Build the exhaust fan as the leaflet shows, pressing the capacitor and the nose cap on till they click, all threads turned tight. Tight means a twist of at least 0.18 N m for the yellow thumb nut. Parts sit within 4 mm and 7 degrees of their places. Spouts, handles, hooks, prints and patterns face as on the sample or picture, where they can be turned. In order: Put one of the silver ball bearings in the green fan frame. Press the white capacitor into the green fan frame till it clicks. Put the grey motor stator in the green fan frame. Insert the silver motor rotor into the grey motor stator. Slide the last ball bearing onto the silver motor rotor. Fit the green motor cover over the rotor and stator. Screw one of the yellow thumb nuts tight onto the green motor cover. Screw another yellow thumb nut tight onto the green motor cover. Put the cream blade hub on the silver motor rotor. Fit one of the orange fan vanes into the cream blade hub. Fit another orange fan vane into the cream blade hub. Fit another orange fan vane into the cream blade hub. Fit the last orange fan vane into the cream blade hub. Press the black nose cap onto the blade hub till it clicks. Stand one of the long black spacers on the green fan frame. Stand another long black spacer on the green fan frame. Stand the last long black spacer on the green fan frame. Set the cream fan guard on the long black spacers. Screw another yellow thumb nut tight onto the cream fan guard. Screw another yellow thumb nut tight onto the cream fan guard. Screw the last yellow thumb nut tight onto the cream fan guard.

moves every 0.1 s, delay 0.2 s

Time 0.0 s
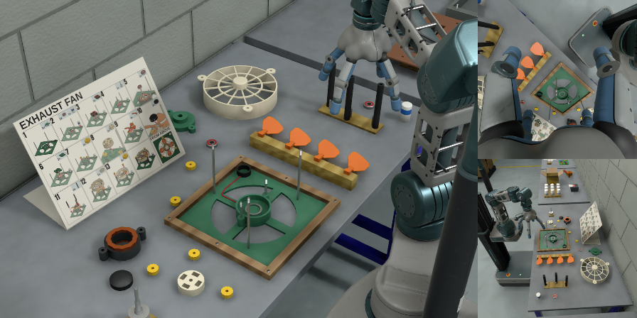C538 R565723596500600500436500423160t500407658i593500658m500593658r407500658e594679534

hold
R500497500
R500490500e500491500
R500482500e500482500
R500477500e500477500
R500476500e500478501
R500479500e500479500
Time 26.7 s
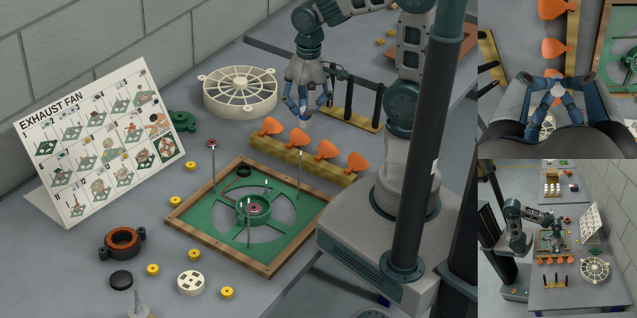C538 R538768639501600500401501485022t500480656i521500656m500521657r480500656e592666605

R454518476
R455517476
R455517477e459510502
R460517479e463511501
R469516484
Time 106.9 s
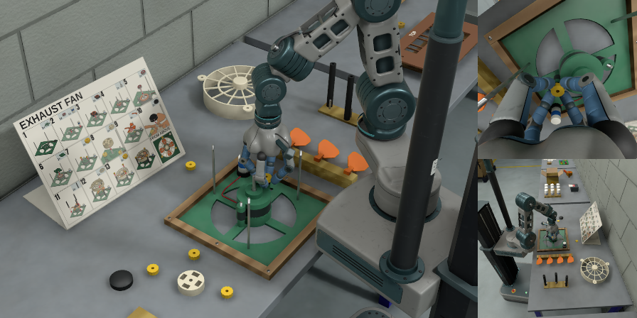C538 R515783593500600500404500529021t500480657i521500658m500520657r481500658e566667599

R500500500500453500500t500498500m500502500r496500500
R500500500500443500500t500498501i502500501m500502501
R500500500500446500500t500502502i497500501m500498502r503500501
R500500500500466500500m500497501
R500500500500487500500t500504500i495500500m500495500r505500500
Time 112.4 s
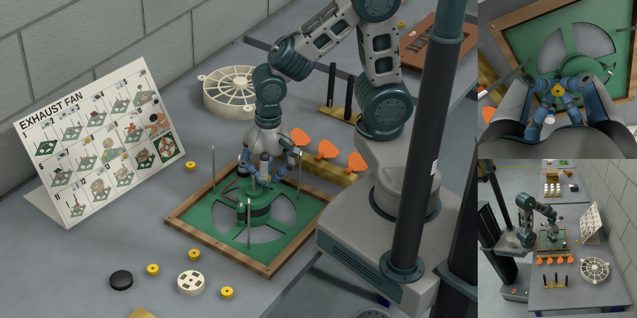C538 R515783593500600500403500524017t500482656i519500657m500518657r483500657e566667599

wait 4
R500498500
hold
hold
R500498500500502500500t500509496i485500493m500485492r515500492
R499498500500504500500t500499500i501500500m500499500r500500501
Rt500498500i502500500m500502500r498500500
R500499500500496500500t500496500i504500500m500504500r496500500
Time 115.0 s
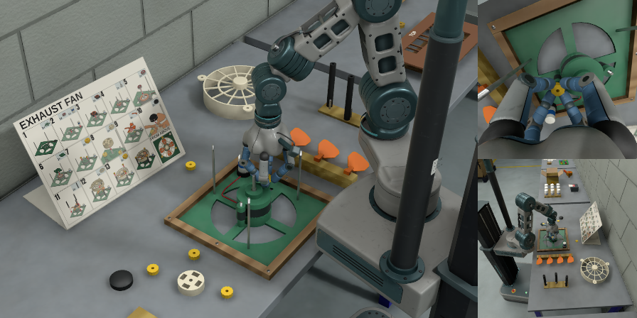C538 R515782593500600500402500522017t500482656i519500657m500518657r483500657e567668600

hold
R499499500500501500500t500513493i478500488m500478487r522500487
R499499500500503500500t500505498i492500497m500492497r508500497
Rt500499500i501500500m500501500r499500500
R500500500500496500500t500497500i503500500m500503500r497500500
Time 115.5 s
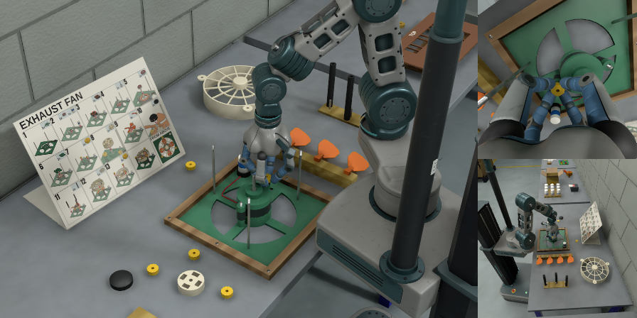C538 R515782593500600500404500528017t500482656i519500657m500518657r483500657e567668600

R500500500500475500500t500496499i504500499m500505499r496500499
R500500500500453500500
R500500500500443500500t500498500i502500500
R500500500500446500500t500502502i497500501m500497501r504500501
R500500500500466500500i497500501m500497501r503500501
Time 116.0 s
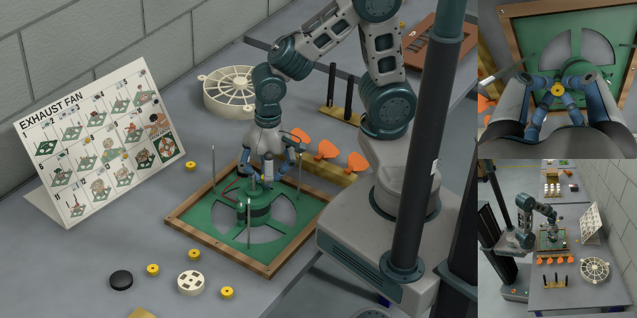C538 R515782593500600500401500484027t500477656i524500657m500523657r479500657e567667600

R500500500500487500500t500503501i496500501m500496501r504500501
Rt500506500i495500500m500495500r505500500
R501500500500504500500t500506500i499500500m500495500r501500500
R501500500500524500500t500506497i491500496m500491496r510500495
R500501500500545500500t500517489i473500484m500473484r528500483
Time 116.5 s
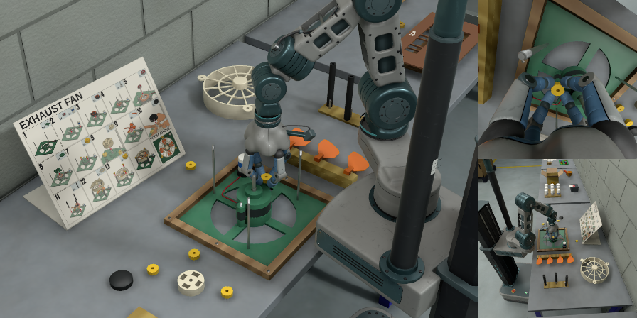C538 R515782593500600500416500446020t500480658i521500658m500520658r482500659e567667600

R500501500500555500500t500527481i459500470m500459469r541500469
R500500500500553500500t500530479i456500465m500456464r544500464
R500499500500534500500t500529481
R499499500500513500500t500528481i457500466m500457465
hold
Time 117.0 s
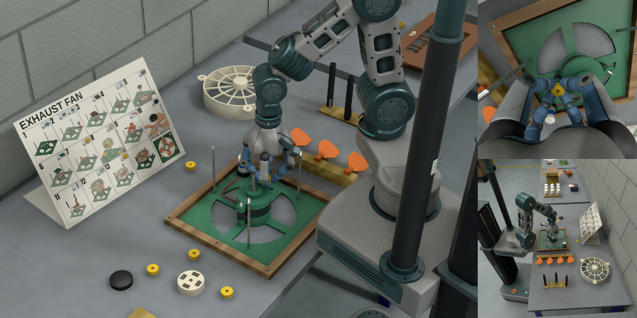C538 R515783593500600500402500522016t500483656i519500657m500518657r484500657e567667600

hold
R499499500500502500500t500522487i466500477m500466476r535500476
R499499500500503500500t500508497i487500494m500487494r513500494
Rt500499500i501500500m500501500r499500500
R499499500500496500500t500497500i503500500m500503500r497500500
R500500500500475500500t500496499i505500499m500505499r495500499
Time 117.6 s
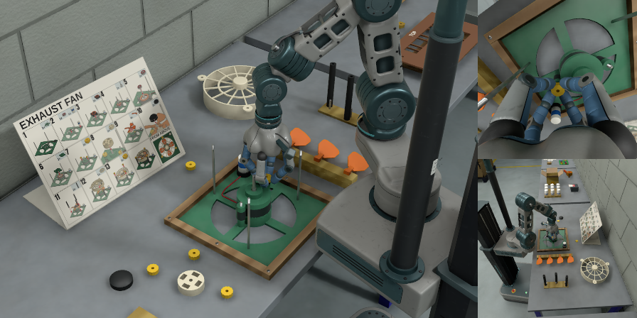C538 R515782593500600500404500529017t500482657i519500657m500518657r483500658e567667599

R500500500500453500500t500494499i505500499m500506499r493500499
R500500500500443499500t500494500m500505500r493500499
R500500500500446499500t500502501i497500501m500496500r504500500
R500500500500466500500t500503501i497500501m500496501r504500501
R500500500500487500500t500504500i496500500m500496500
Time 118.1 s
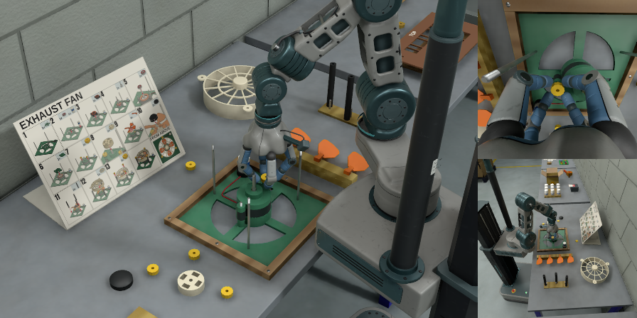C538 R515782593500600500404500474031t500475657i525500657m500525657r476500657e567667600

Rt500505500i495500500m500495500r505500500
R500500500500504500500t500505500i495500500m500495500r506500500
R500500500500524500500t500505500i499500500m500497500r506500500
R501500500500545500500t500506497i491500495m500490495r510500495
R500500500500555500500t500517490i473500484m500473483r527500483e502502501
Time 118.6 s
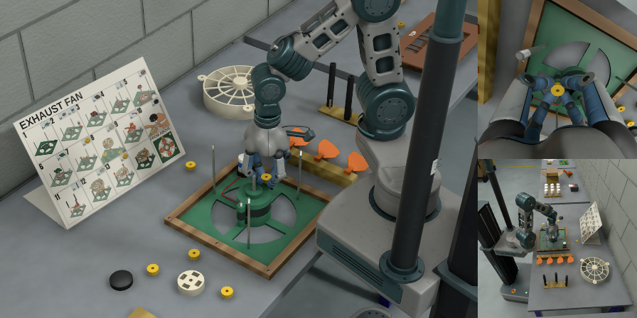C538 R515782593500600500415500447021t500480658i521500658m500520658r481500658e567667600

R500500500500553500500t500527482i459500470m500459469r540500468
R500499500500534500500t500529480i457500466m500457465r543500464
R500499500500513500500r542500465
hold
hold
